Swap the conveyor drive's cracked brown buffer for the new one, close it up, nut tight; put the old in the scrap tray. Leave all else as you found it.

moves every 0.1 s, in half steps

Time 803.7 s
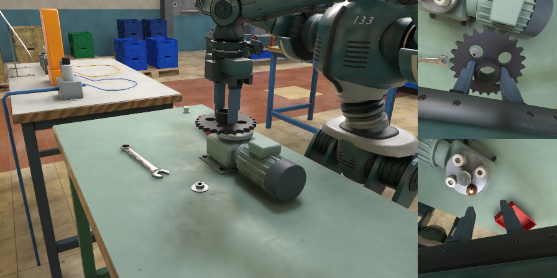C521 R514556482499600500405499532043e499499556 L508559426500600500548500412042e578489399

R537534466498490499500 L481498414
R517542486500496500500 L488498437
R505530497500498500500 L493496468
hold
hold
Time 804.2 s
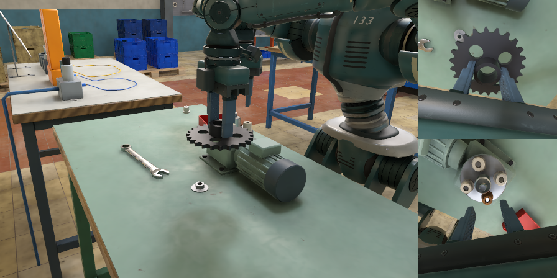C521 R519564477500600500404500527043e498501549 L505560412500600500548500412042e579492396

L502494501
hold
hold
hold
L500494503
hold
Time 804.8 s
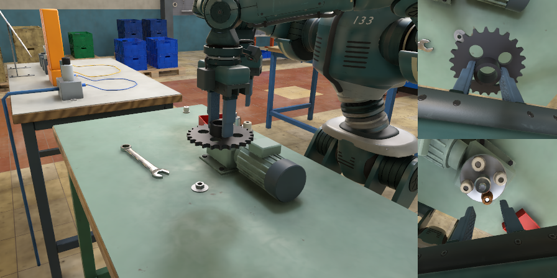C521 R519564477500600500404500527043e498501549 L505560412500600500548500412042e579492396

hold
hold
R502524501500500500494
R503546503
R503550503
R502542501
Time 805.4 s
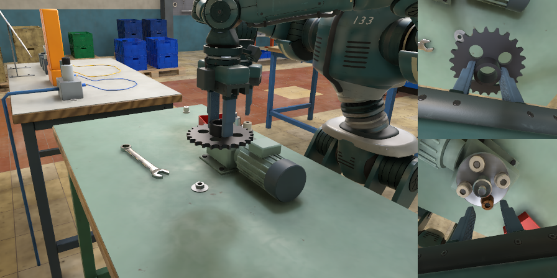C521 R519571477500600500404500527043e497505549 L505560412500600500548500412042e579492396

R500532500e497512497
R500524500e498502499
R502512501e499502502
Re500502500
hold
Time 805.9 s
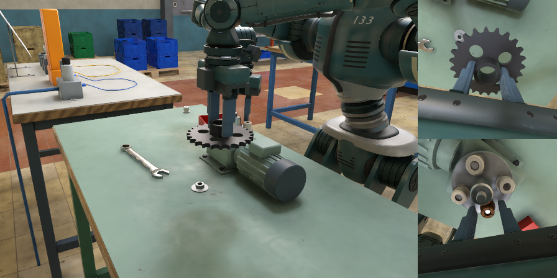C521 R519577477500600500404500527037e496507548 L505560412500600500548500412042e579492396

R500500500500500500462
hold
hold
hold
hold
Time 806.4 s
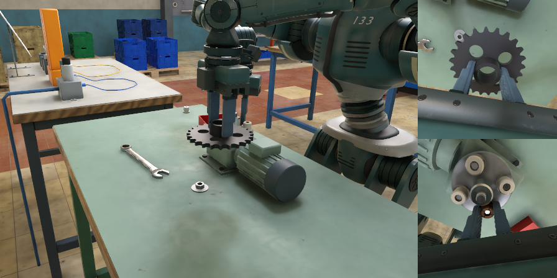C521 R519577477500600500404500527020e496507548 L505560412500600500548500412042e579492396

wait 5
R502498501
hold
hold
hold
R502482501
R500460503
R499438507500502500500
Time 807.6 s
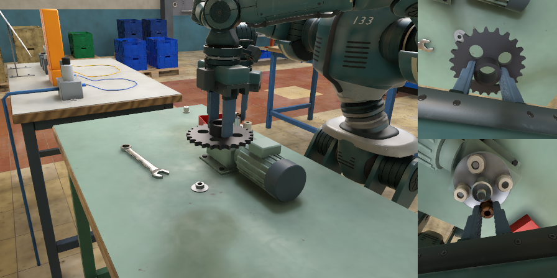C521 R519573477500600500404500527020e497505549 L505560412500600500548500412042e579492396

R499428517
R494432535500506500500
R491448558500508500500
R486472582501512498500e516494589
R483492598501514498500e523506603
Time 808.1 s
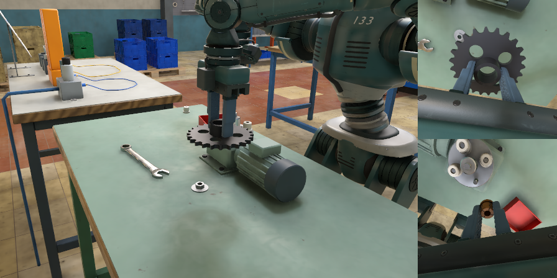C521 R518558487500600499405500532020e500500563 L505560412500600500548500412042e579492396

R482504605500516500500e532520611
R481508607500516500500e541532613
R481510607501516498500e551536611
R480514604503514500500
R484530594502514501500
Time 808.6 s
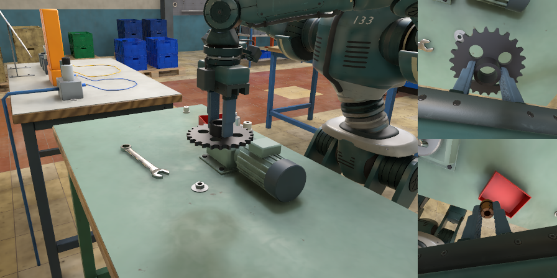C521 R511560518500600499411501546020e512508593 L505560412500600500548500412042e579492396

R485550579502512501500
R490574555502508501500
R495588530500504500500
R500580513
R499560504
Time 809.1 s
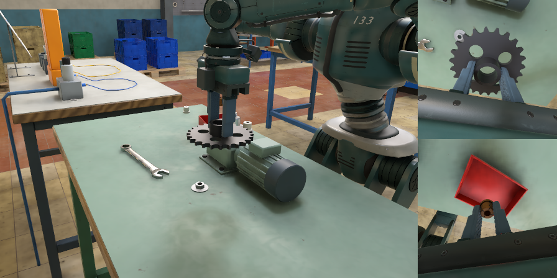C521 R509579530500600500415501552020e521518605 L505560412500600500548500412042e579492396

R500532500
hold
hold
hold
R493526502
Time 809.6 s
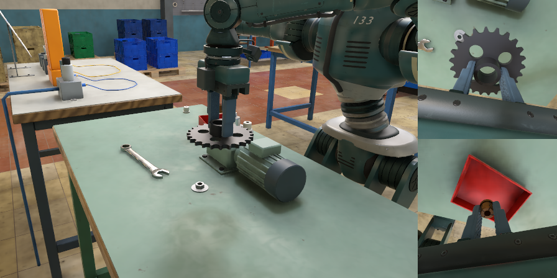C521 R509583530500600499415500552020e521519605 L505560412500600500548500412042e579492396

R487552502502500501500
R490560502
R497556500
R502544501
R502528501e493500496
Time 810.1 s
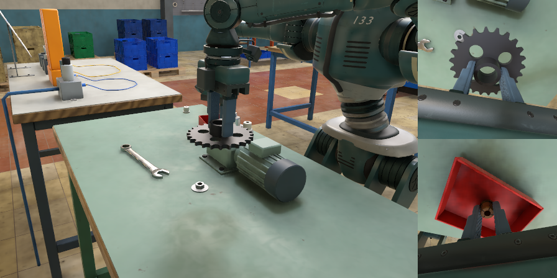C521 R507598530500600500414500552020e518522602 L505560412500600500548500412042e579492396

R502512501e495498496
R500502500e497498500
Re500500500
hold
R502500501500500500514
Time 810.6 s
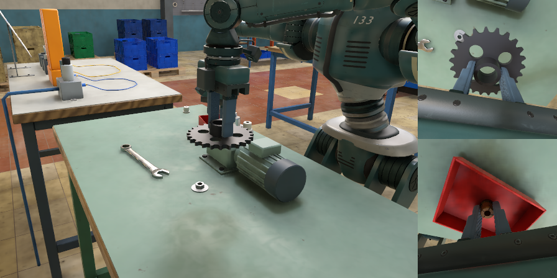C521 R507599530500600500415499552020e518521602 L505560412500600500548500412042e579492396

hold
hold
hold
R500496500
R500472500
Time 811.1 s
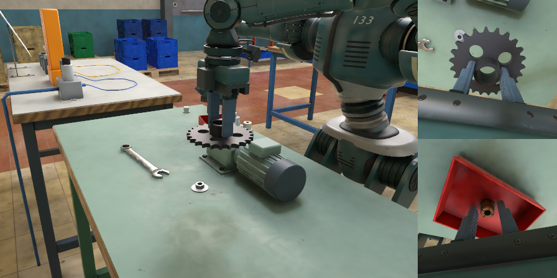C521 R507598531500600500415499552034e518521602 L505560412500600500548500412042e579492396

R497446503500502500518
R491438516500510500500
R484446534500522500500
R470470561500538500500
R457492582500550500500
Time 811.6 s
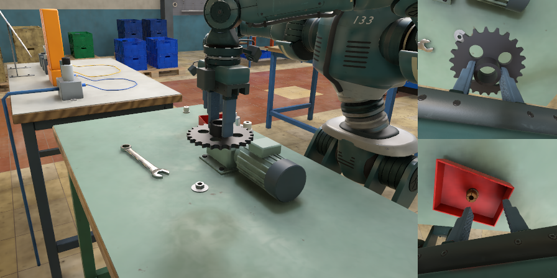C521 R502585540500600500427500569052e526521609 L505560412500600500548500412042e579492396

R453502593500556500500
R453502596500558500500
R453502596500558500500e553516524
R451504595501558498500e541516519
R450504594500556500500e529512512
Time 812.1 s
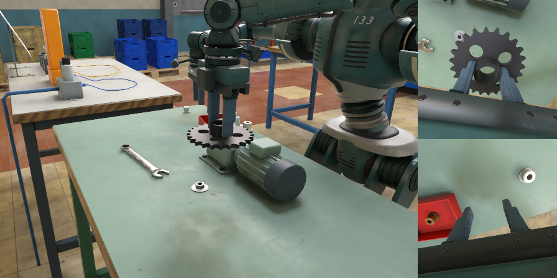C521 R488586566501600500473500596052e542525618 L505560412500600500548500412042e579492396

R454504589502554501500e524506509
R465502573502544501500e516506506
R476500550502530501500
R487500525502516501500
R495500509
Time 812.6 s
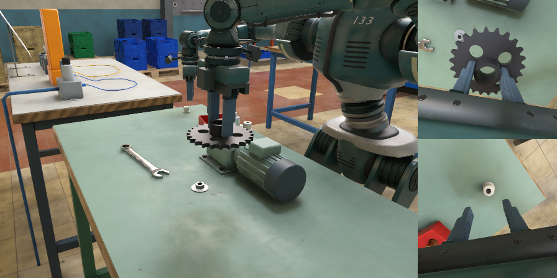C521 R481587580500600500503500600052e545526620 L505560412500600500548500412042e579492396

hold
hold
R485520506500498500488
R473540511
R477550509
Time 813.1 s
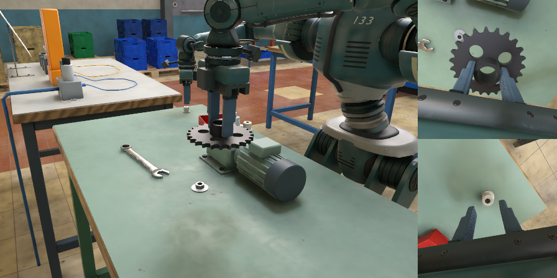C521 R477592581500600500502500600040e543526619 L505560412500600500548500412042e579492396

R489546504
R499536502
R502526501
R502514501
R500504500
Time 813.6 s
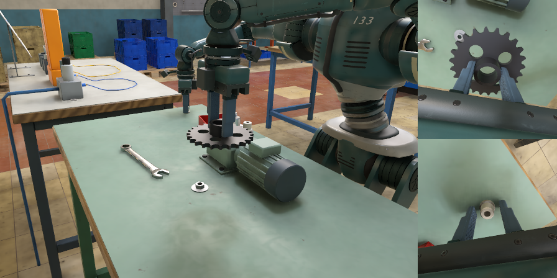C521 R477600581500600500502500600040e540525618 L505560412500600500548500412042e579492396

hold
R500500500500500500460
hold
hold
hold
hold
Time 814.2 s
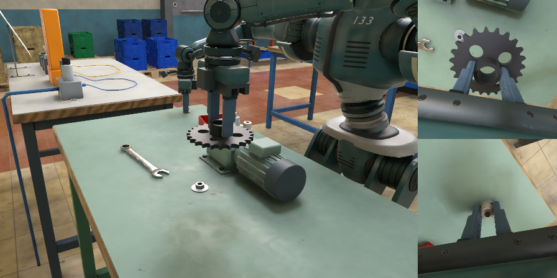C521 R477600581500600500502500600021e540525618 L505560412500600500548500412042e579492396

hold
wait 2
R503470497500498500500
R506444487500496500500
R517440462500486500500
R526450435500476500500
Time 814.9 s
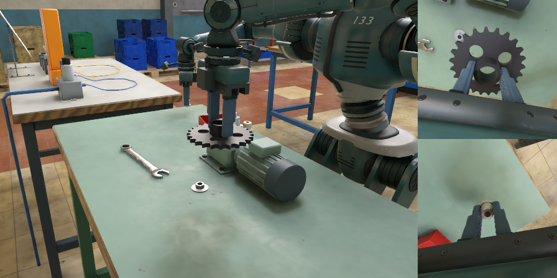C521 R478591577500600500497500600020e541525618 L505560412500600500548500412042e579492396

R533460415500468500500
R539468404498466499500
R543472400498464499500
R543472400500464500500
R541472401500464500500
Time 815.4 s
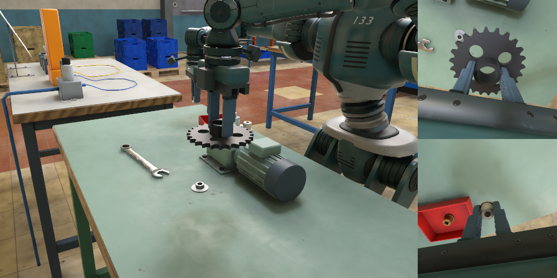C521 R489582552499600500466499594020e533522614 L505560412500600500548500412042e579492396

R540470400498464499500
R540470400498464499500e435470450 Le500498500
R541470401500462500500
R541470401500464500500
R543472400498464499500
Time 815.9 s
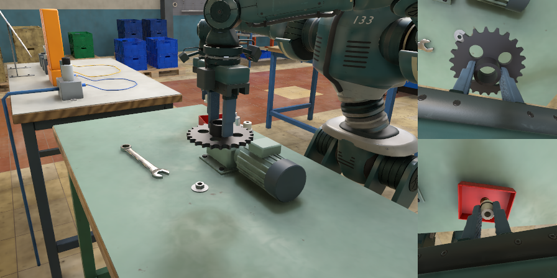C521 R500574525499600501436499577020e515515599 L505560412500600500548500412042e579492396

R540472400498464499500
R540470400498464499500e445462404
R540470400500464500500e452460399
R540470400500464500500e460464396
R540470400498464499500e470470393
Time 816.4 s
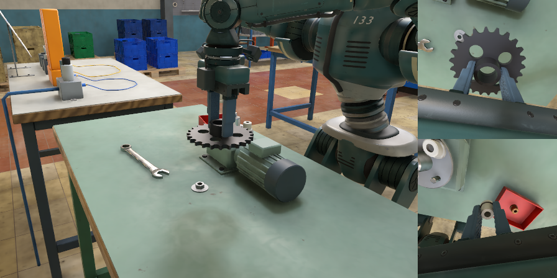C521 R511566498500600501414499551020e501505573 L505560412500600500548500412042e579492396

R540472403497464500500e478474395 Le500494503
R535484415499468502500e486482405
R528500429500474500500e492494420
R516522456498484499500e494508451
R508538481498492499500
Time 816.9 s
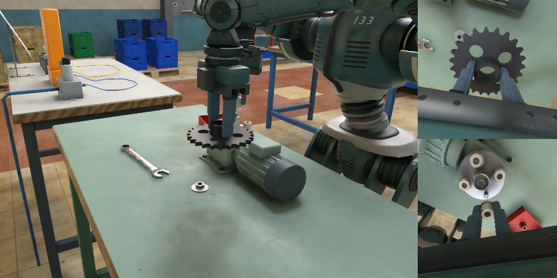C521 R520564478500600501404500528020e498502550 L505560412500600500548500412042e579492396

R504530495
hold
hold
hold
R497512503499502502500
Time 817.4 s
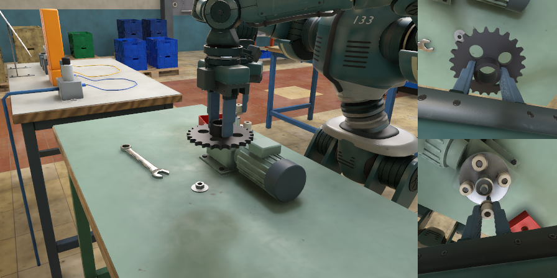C521 R520568477500600500404500526020e497504548 L505560412500600500548500412042e579492396

R496524505
R497528503
R499526502
R500524500
R500526503
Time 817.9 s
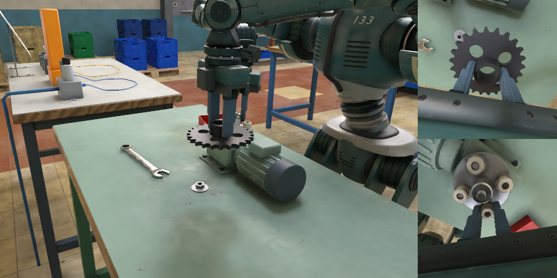C521 R519575477500600499404500527020e496507549 L505560412500600500548500412042e579492396

R502516504
L502494501
hold
hold
R502500504501500498515
hold
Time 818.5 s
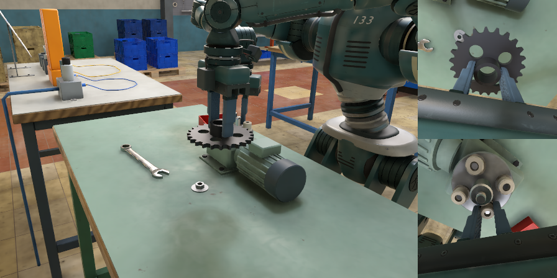C521 R519577477500600500404500527026e496508548 L505560412500600500548500412042e579492396

hold
hold
R500494500
R498470499499502502500
R496446499499510502515
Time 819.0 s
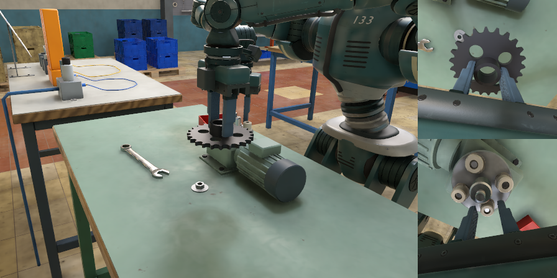C521 R519574477500600499404500528035e496507549 L505560412500600500548500412042e579492396

R484440500500536500500
R472450500500564500500e508468509
R462468499500584500500e508474506
R460484498500594500500e505484507
R457494498500598500500e502494504
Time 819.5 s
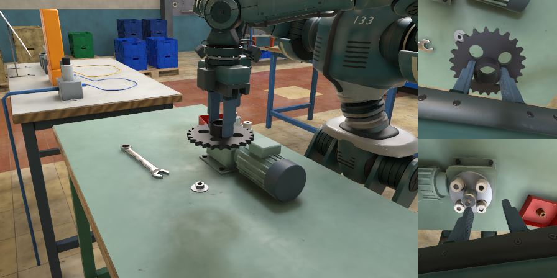C521 R512563477500600500436500577050e498501551 L505560412500600500548500412042e579492396

R456498497500598500500e502492504
R457502498500598500500e502492501
R457502498499596502500e502494501
R457500498499596502500e503492500
R457500498499598502500 L502496504
